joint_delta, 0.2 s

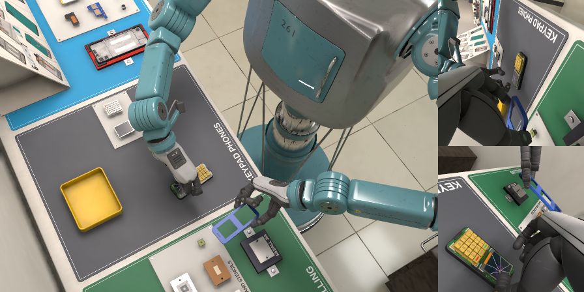R joints 42 15 -47 80 63 -70 -46, 463 -20 34, 1 1 -100, 11 99 1, 26, tips 17 18 107, 16 75 108, 6 44 74. L joints 43 60 -70 121 50 -29 -47, 426 150 88, 64 -7 -77, 10 99 0, 27, tips 15 -18 124, 14 -74 125, 6 -46 62. Torso joints 389. Base. Camera 773 331 1145, -35 -29 -89, -71 70 5

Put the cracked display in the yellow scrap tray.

R505496496494497493503499t500502499i500498499m500500500 L500500500500501501499485t501481496i502517496m500500500 B500500500
